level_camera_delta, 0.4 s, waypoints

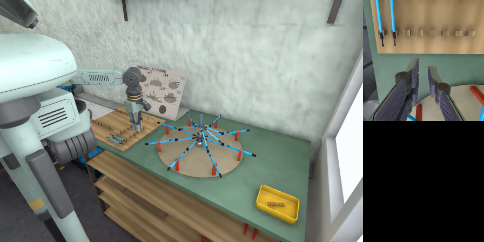R -214 466 768, -4 100 4, 54 -1 84, 14. Base. Camera 562, 0 50 87, 100 1 0

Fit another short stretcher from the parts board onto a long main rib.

R395533500509500515500 B500500500
